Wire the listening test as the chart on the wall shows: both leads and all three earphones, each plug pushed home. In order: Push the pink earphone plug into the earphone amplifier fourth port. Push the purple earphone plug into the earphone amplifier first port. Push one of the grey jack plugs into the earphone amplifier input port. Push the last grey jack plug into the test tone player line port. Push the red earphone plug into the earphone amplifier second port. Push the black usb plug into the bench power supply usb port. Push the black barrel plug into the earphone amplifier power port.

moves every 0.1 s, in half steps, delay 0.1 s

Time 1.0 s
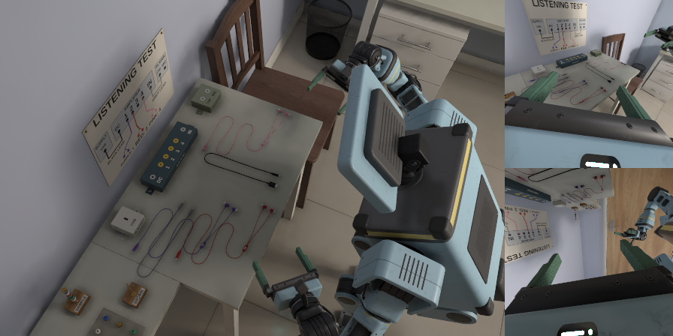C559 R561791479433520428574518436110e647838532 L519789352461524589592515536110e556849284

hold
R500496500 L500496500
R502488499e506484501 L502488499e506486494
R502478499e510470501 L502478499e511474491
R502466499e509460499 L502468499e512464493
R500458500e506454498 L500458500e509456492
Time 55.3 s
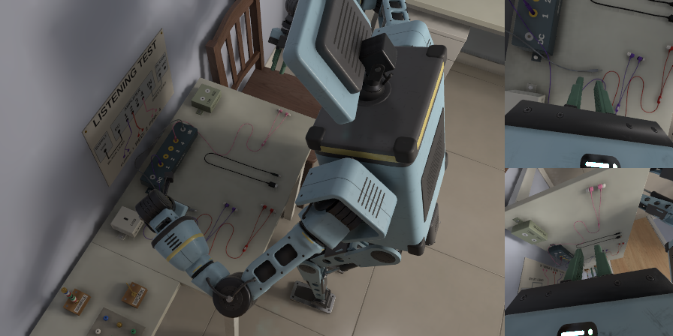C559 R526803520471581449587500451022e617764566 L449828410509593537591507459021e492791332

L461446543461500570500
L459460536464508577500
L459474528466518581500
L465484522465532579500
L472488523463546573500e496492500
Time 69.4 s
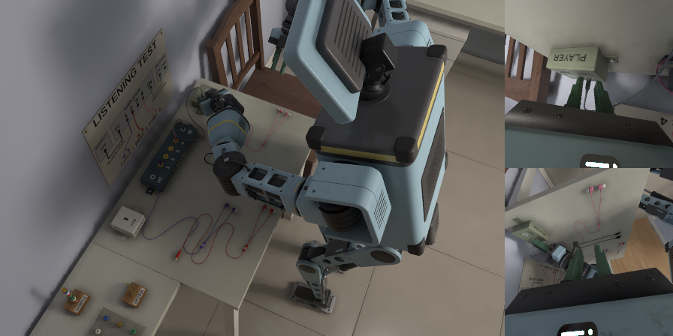C559 R526803521471581448587500451022e617764566 L464840521453558567418500442021e492787410

L531456445
L537448424499498498500e456486426
L532448409501490490500e458484418
L524456400503480479500e468492416
L513466397505470466500e476498418
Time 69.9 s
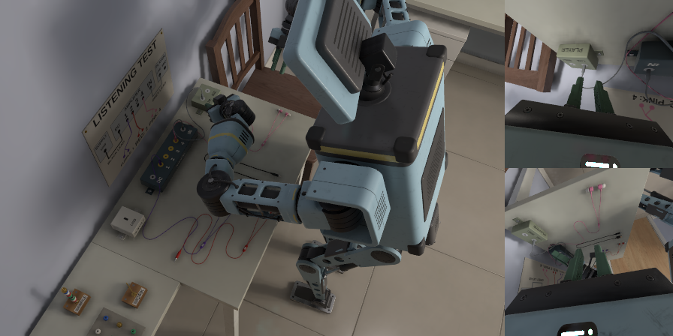C559 R527803520471581448587500451022e618764566 L472827500453561564423507436021e481784390

L505476400505464459500e485502424
L501484407504460455500e491504433
L501486416505458452500e496504441
L503488422505458452500e498506444
L502488425507458451500e501504445
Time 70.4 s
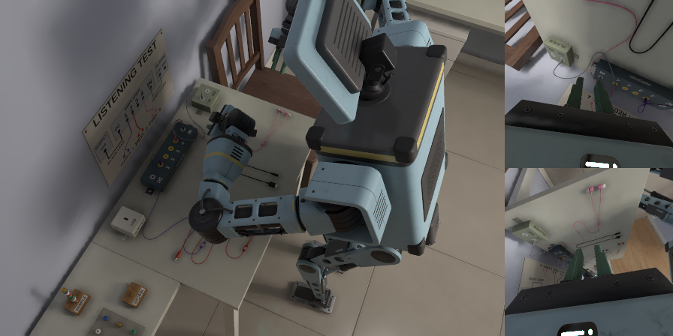C559 R526803520471581448587500451022e618764566 L473821476460576552461537416021e479785372

L502490428506456449500
L503488430506456449500
L505488433506456449500
L505486433507456451500
L505486433505456452500
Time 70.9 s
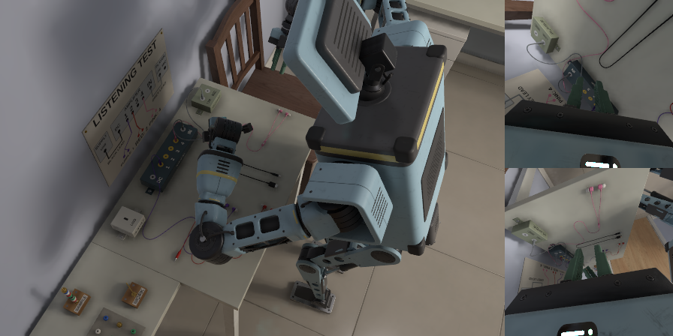C559 R526803520471581448587500451022e618764566 L474818457480587544518548414021e481787357

L506488435505458452500e510494441
L504486436507458451500
L505482433507458451500
L506480430507458451500
L505480426505458452500
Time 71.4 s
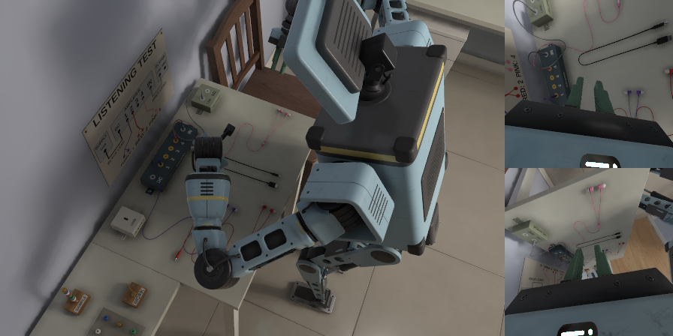C559 R526803520471581448587500451022e618764566 L475813438503589546569532435021e485785339

L504480420504460455500
L503476415505462456500
L503474408505468464500
L501476407505474471500
L500480425503484482500
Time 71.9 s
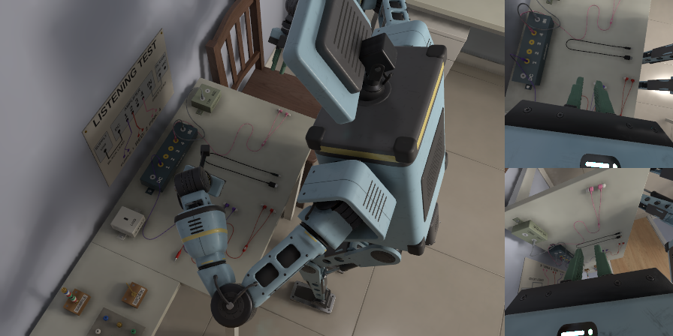C559 R526803520471581448587500451022e618764566 L476807414518582555593504464021e497776315

L500486448500494493500
L500494474
hold
hold
hold
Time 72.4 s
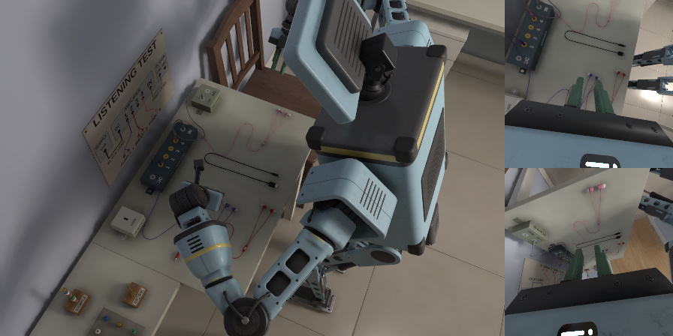C559 R526803520471581448587500451022e618764566 L476805407519581555594501466021e501771309

L500500500
B501501502
B502506506
B504513513
B506520521
L497502495501500497500 B507525527
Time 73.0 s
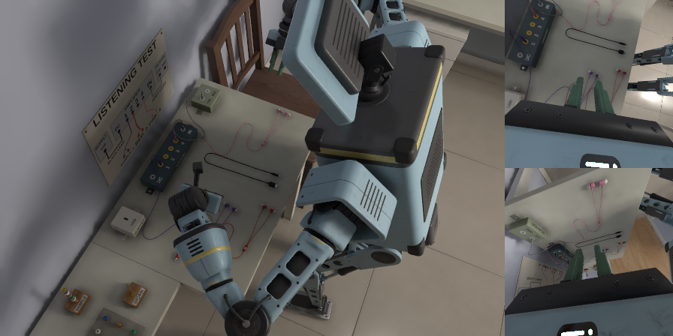C559 R521803516472580448589500454022e609764563 L474804401517581555595501469021e502771302

B508530531
B509533535
B510534537
B510534536
B510532535
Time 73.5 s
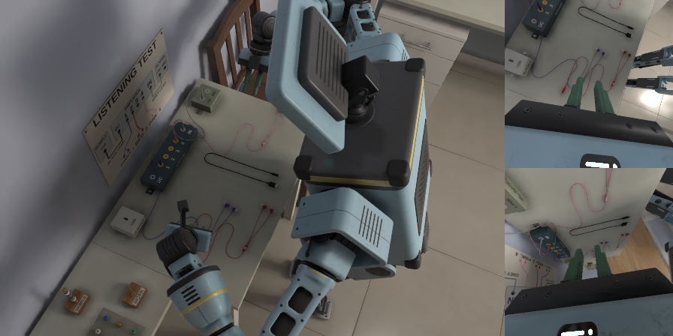C559 R499803492479581445594500465022e578764550 L466805372511581558598500481021e507771277

B509530532
B507526528
B506521522
B504514516
B502508509
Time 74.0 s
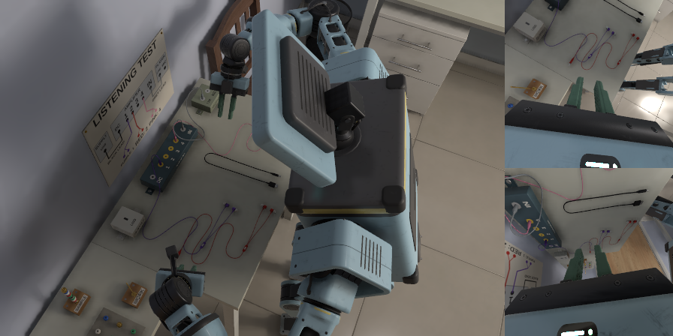C559 R482803470485581443597500475022e557764537 L463805347505581559600500492021e513771258

hold
hold
hold
hold
hold
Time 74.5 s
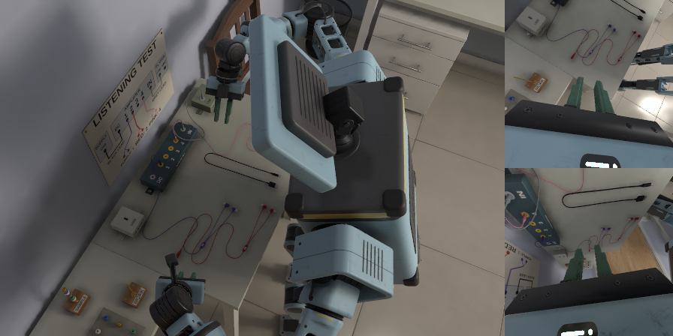C559 R481803468486581443597500476022e557764537 L463805345504581558600500493021e513771258

R492502484498496511500
R481506467497490525500
R472510444496484543500
R465510425493480556500
R457510414490482566500
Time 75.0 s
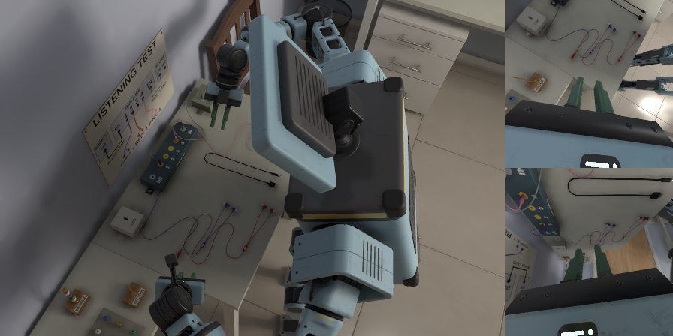C559 R476805459473574439596523485022e555768535 L463805345504581558600500493021e513771258

R453508411488484571500
R452504410487488572500
R457502409486492568500
R467500407490494559500
R474502403495498548500
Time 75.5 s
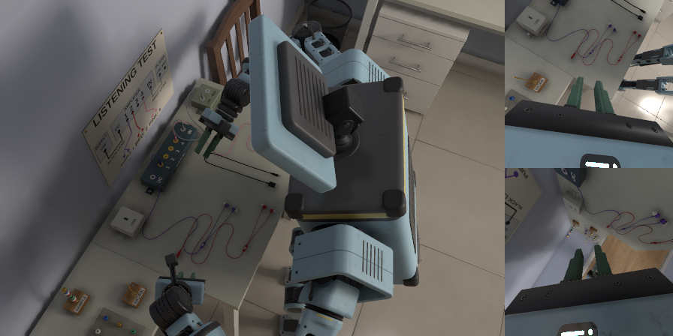C559 R464806435444540428565575491022e549786528 L463805345504581558600500493021e513771258

R469506406500510533500
R463512415504522514500
R460522426507532489500
R464530433507538467500e452584367
R476544432507534448500
